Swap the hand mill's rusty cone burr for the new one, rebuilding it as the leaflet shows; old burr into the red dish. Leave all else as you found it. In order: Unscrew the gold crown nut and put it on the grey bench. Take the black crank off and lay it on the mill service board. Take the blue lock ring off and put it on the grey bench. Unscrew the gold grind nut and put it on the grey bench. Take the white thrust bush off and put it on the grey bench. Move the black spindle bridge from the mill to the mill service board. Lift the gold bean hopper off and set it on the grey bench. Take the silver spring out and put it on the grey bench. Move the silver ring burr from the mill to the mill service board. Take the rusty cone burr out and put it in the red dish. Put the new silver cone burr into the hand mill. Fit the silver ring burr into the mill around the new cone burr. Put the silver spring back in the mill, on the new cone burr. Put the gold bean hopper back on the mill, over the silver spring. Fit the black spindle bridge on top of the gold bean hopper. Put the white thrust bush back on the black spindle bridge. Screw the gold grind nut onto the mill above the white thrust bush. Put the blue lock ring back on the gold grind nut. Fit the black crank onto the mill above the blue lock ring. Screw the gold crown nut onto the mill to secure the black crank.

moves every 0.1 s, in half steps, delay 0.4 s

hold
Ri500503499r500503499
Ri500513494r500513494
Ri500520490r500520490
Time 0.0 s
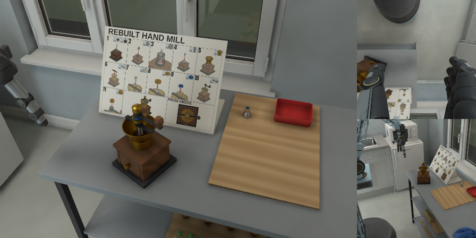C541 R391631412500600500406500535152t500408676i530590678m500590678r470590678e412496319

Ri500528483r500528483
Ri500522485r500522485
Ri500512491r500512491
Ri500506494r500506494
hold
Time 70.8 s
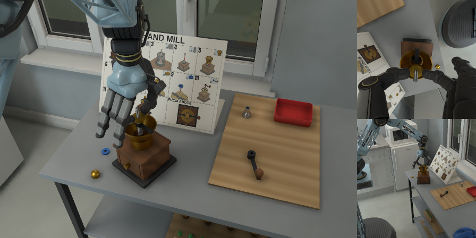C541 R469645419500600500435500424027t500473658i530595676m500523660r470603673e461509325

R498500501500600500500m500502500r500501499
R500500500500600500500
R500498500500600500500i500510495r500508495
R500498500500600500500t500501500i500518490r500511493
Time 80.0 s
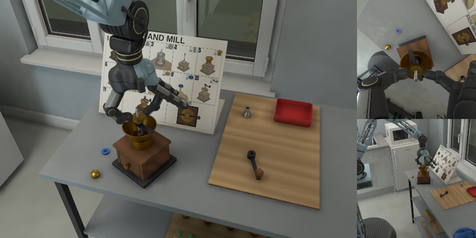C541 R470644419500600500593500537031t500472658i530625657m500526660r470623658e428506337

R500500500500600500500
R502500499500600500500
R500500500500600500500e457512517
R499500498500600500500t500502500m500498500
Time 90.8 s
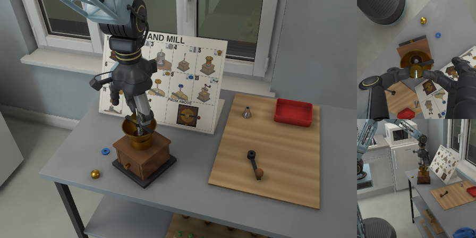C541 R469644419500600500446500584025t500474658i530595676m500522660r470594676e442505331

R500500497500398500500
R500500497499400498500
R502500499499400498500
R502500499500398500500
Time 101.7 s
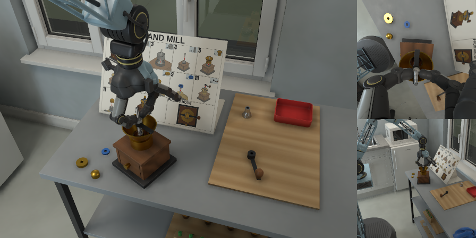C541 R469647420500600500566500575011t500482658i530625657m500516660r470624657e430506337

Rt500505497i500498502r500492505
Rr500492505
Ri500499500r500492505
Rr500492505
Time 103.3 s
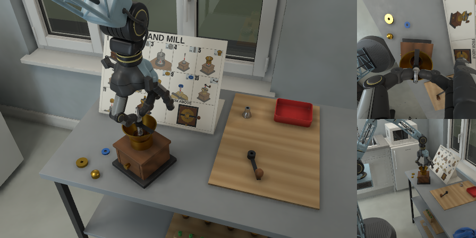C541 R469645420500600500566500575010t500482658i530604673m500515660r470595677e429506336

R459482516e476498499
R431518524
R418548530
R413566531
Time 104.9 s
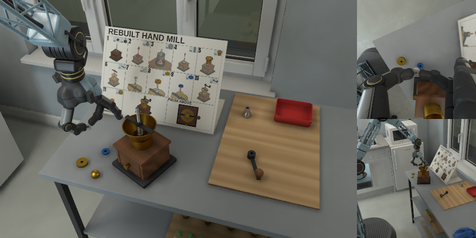C541 R427668435500600499566500575010t500482658i530604673m500515660r470595677e412518354

R496532501509500492500
R496524498511500491500
R497516497509500492500
R502512499
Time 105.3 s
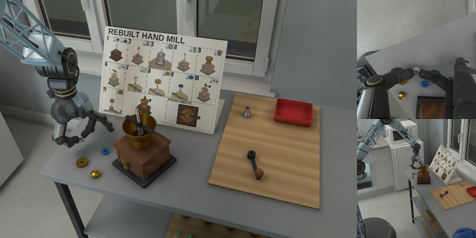C541 R418683438500600499566500575010t500482658i530604673m500515660r470595677e408526363

R503510500503500497500
R500508500
hold
hold
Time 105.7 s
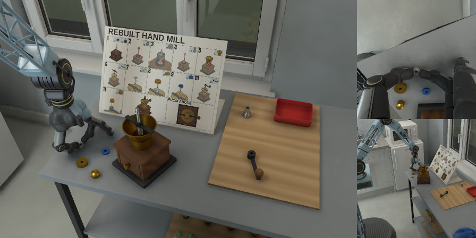C541 R417689438505600505566493575010t500482658i530604673m500515660r470595677e403528364

Rt500504498i500503498m500494497
R500502500t500501500i500501499m500498499
Rt500499500i500501500m500501500
hold
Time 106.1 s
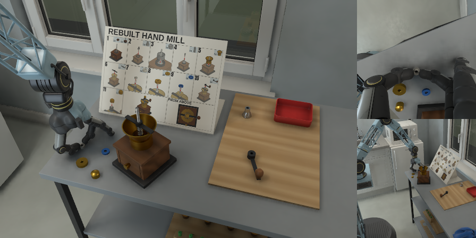C541 R418690438507600507566491575010t500482658i530604673m500516660r470595676e402528364

Rt500498500
Rt500498500m500502500
Rt500496500i500502499m500504500r500504498
R500500500t500496500i500509494m500505500r500511494
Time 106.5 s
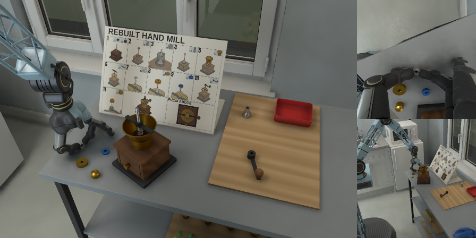C541 R418690438507600507566491575011t500482658i530602674m500516660r470595676e402528364

R500498500498500504500i500513491r500516491
R500494500497500505500t500498500i500512491r500523485
R503488500491500508500i500508494r500519487
R503480500488500510500i500505496m500499500
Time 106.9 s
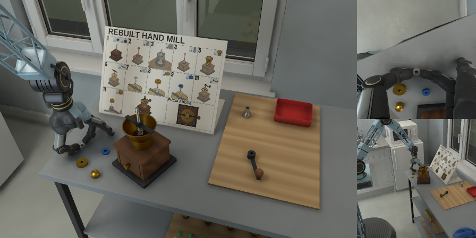C541 R418690438507600507566491575016t500479658i530606672m500519660r470597675e402528364

R510472499i500505496m500499500r500505495
R516460494i500505495r500502498
R529446488498500501500i500505495r500502498
R544434484i500505496r500503497
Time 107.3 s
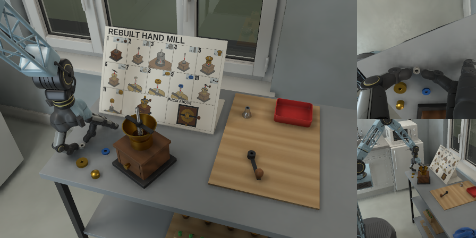C541 R418688438503600503566496575022t500477657i530617664m500522660r470621660e405528364

R559426480i500503497r500505496
R565420477
R568418475i500505496r500503497
R570418475i500505496
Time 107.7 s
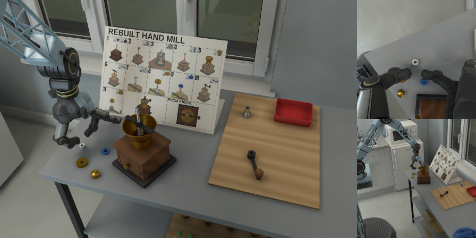C541 R422679437500600500566499575021t500476658i530619662m500521660r470622660e409525361

R570418475
R570418475i500504496
R573422475i500502498
R573422475
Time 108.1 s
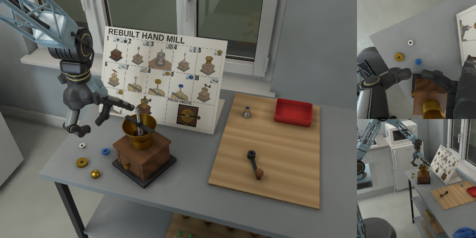C541 R435664432500600501566500575021t500476658i530620661m500521660r470625657e415515351

R575424474
R573424473
R569434474
R562444477
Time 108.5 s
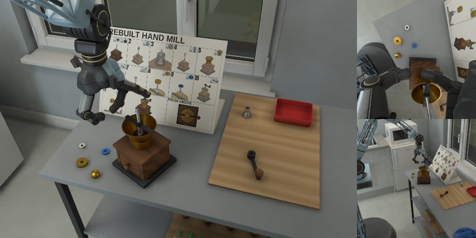C541 R449648427500600501566500575021t500476658i530624657m500521660r470625657e421508340

R548464483
R535480489
R520500493
R509510498
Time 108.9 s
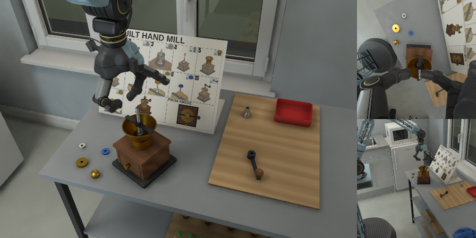C541 R463633421500600501566500575021t500476658i530625657m500521660r470625657e425502331

R500514500
R498510501
hold
hold
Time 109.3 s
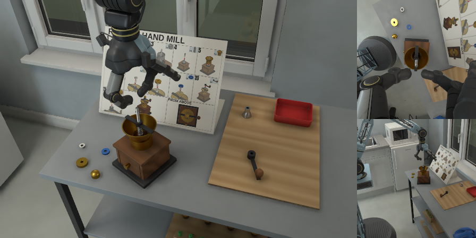C541 R469630419500600500566500575021t500476658i530625657m500521660r470625657e427501329

hold
R499510498
R500522500
R500538500
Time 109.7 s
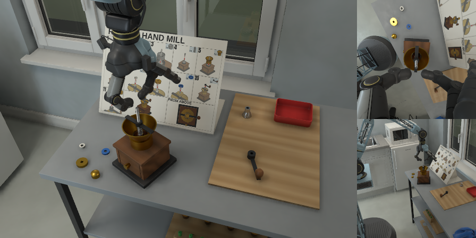C541 R469632419500600500566500575021t500476658i530625657m500521660r470625657e428502330

R501550502
R500558500
R500558500
R500546500
R499530498t500502500m500498500
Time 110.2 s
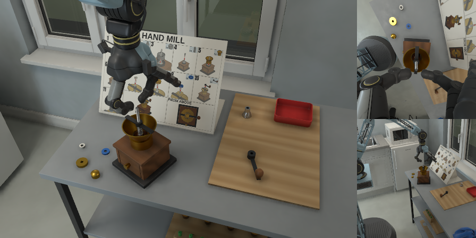C541 R469636419500600500566500575021t500476658i530625657m500521660r470625657e428503332

R500518500t500505500m500496500
R500510500t500502500i500499501m500497499r500498501
R500504500i500500499m500499500r500500501
Rt500499500i500500499
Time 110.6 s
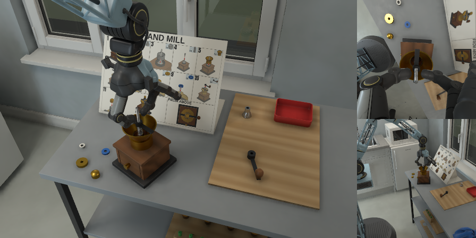C541 R469647419500600500566500575021t500476658i530625657m500521660r470625657e430506337

Rt500501499i500499501m500497499r500500501
Rt500501500i500501500m500499500r500501500
Rt500504500m500496500
Rt500504501m500500501
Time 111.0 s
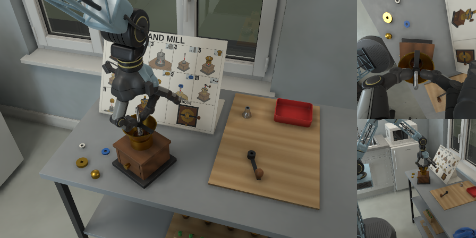C541 R469649419500600500566500575015t500479658i530624658m500518660r470623658e430507338

Rt500501500
Ri500499501m500497498r500500499
Rt500502498i500496503m500494497r500498502
Rt500504497i500492507m500492496r500494505
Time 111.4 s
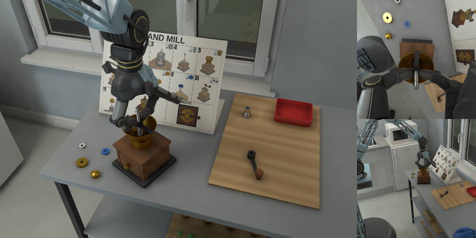C541 R469649419500600500566500575013t500480657i530625657m500516660r470625657e430507338

Ri500492506r500492506
Ri500492506r500491506
Ri500492506r500494504
Rt500505498i500492505r500499501
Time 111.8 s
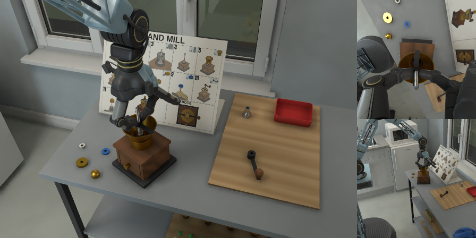C541 R469649419500600500566500575013t500480658i530623658m500516660r470621660e430507338

Ri500492505r500502499
Ri500492505
Ri500492505r500501499
Ri500492504
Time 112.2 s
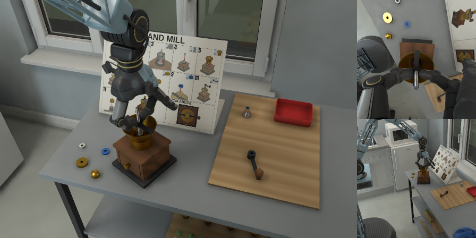C541 R469649419500600500566500575012t500480658i530614666m500516660r470607671e430507338

R500498500
Rr500497501
R500496500t500505497i500496502r500496502
R500494500r500495503
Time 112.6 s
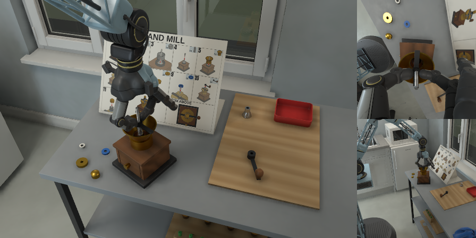C541 R469649419500600500566500575012t500481658i530604672m500516660r470608670e430507338

R500488500r500494503
R502480499
R502466499500498500500
R500454500r500497501
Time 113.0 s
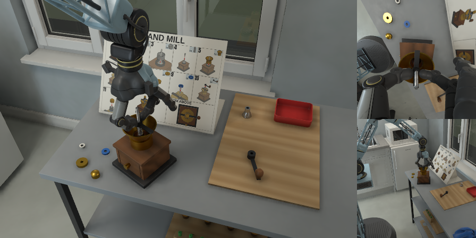C541 R469649419500600500566500575012t500481658i530598675m500516660r470605672e430507338

R500448500r500497501
R500446500
R500448500
R504450499
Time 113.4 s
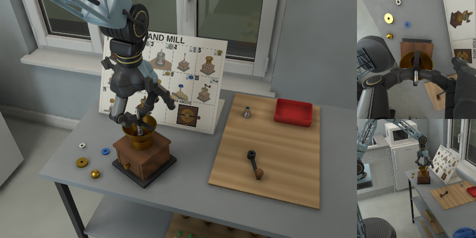C541 R469645419500600500566500575012t500481658i530595677m500516660r470599675e430506336

R527464495
R555484491
R582508486
R598522483
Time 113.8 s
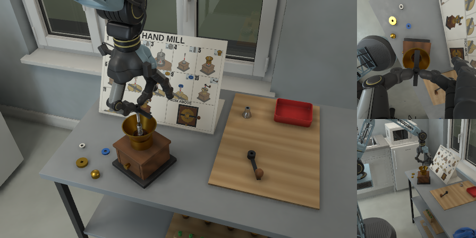C541 R469635419500600500566500575012t500481658i530595677m500516660r470596676e428503331

R602532482
R602536482
R601540484
R601540484
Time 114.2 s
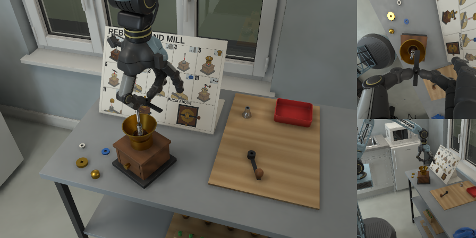C541 R479631418500600500566500575012t500481658i530595677m500516660r470596676e431502330

R599542485e549532527
R598544483
R597546485
R600546482
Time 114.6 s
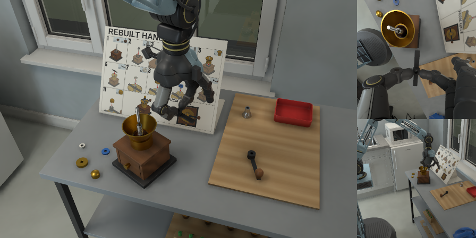C541 R499638414500600500566501576012t500481658i530595677m500516660r470596676e441507335

R598546483
R595548483
R594550484
R594552484
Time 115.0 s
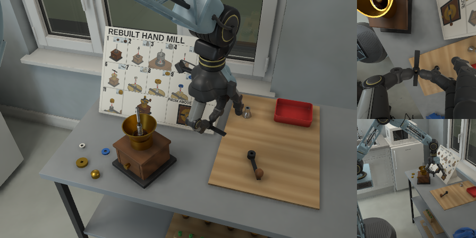C541 R519647411499600500566501576012t500481658i530595677m500516660r470596676e452515340

R594554484
R592556486
R591558484
R587562485
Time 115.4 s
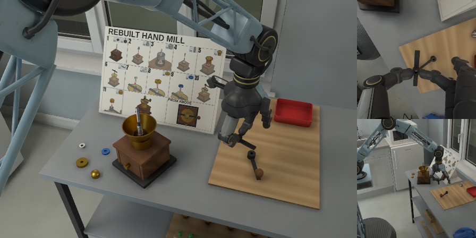C541 R538656408499600500566501575012t500481658i530595677m500516660r470596676e465524344

R578562487
R565560490
R543550493
R525542495
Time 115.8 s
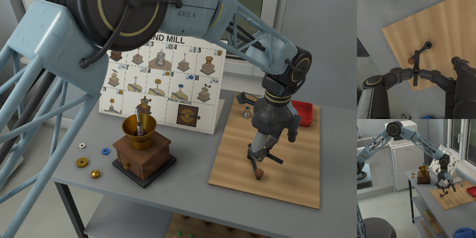C541 R557667405499600499566501576012t500481658i530595677m500516660r470596676e479536346

R509532498503502495500
R503528500506502492500
R498518501508500494500
R499512498
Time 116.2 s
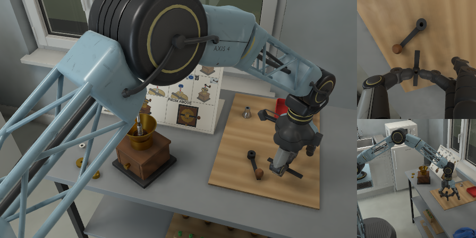C541 R570679402499600499566501575012t500481658i530595677m500516660r470596676e489548348

R500510500
R498510501
hold
R499504498500500500500
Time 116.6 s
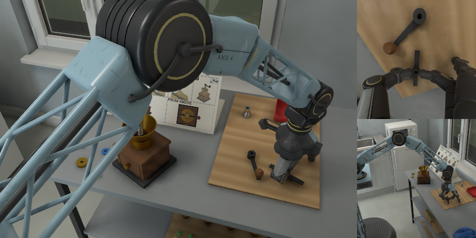C541 R571685402503600503566496575012t500481658i530595677m500516660r470596676e491550348

hold
hold
hold
Rt500503499m500496499
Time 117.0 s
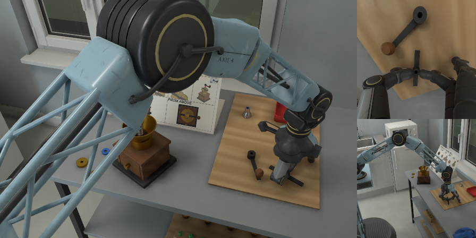C541 R571687402503600504566495575012t500481658i530595676m500516660r470596676e491550347

R500502500t500500501m500499500
Rt500499500m500501500
hold
Rt500498500m500502500
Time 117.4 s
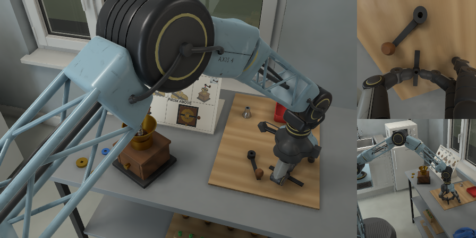C541 R571687402504600504566494575012t500481658i530595676m500516660r470596676e491549347

Rt500498500m500502500
Rt500495500i500502499m500505500r500502499
R498500501t500499500i500509496m500501500r500507496
R498498501497500503500t500497500i500510495m500503500r500509496
R500494500t500495500i500521487m500505500r500519489
R500486500495500504500t500491500i500518487m500509499r500519488
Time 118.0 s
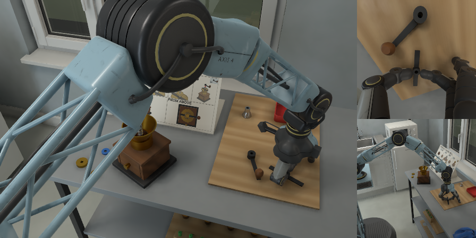C541 R571687402504600504566494575016t500479658i530595676m500518661r470596676e491549347

R500480500494500505500t500489500i500515488m500511499r500515489
R487474503494500505500t500488503i500509493m500512503r500509492
R473468505t500488508i500506495m500512508r500506495
R450458508t500488512m500511512
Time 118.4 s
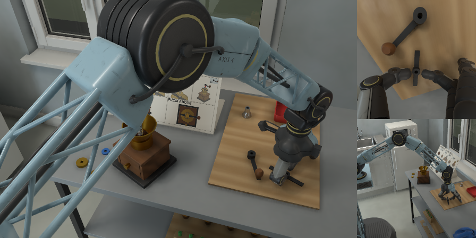C541 R571686402502600503566496575025t500475658i530611668m500523660r470610668e491550348

R431452511t500487515i500501499m500507513
R415448514t500488511i500501499m500511510
R406446516t500488507m500511506
R402444517t500489502m500512502
